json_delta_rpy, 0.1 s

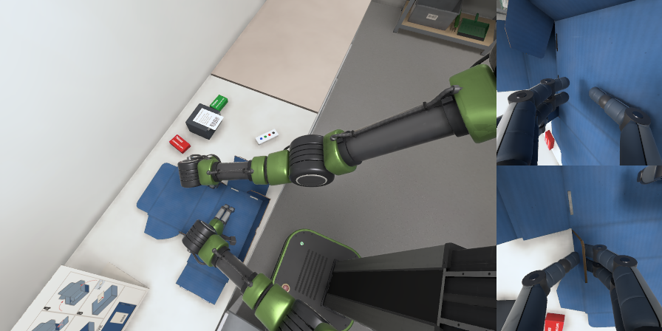R 609 -103 59, -1 -1 -100, -1 100 -1, 0, tips 0 -6 145, 12 8 146, -12 8 147. L 511 -4 33, -1 -75 -66, 3 66 -75, 27, tips 0 22 145, 12 -22 147, -12 -21 147. Base. Camera 323 132 903, 21 -37 -91, -90 -43 -4

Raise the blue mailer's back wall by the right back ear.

{"right": {"position": {"x": -4.5, "y": 0.2, "z": 1.7}, "rotation": {"roll": 0.4, "pitch": -3.6, "yaw": -0.1}}, "left": {"grip": 0.28}}
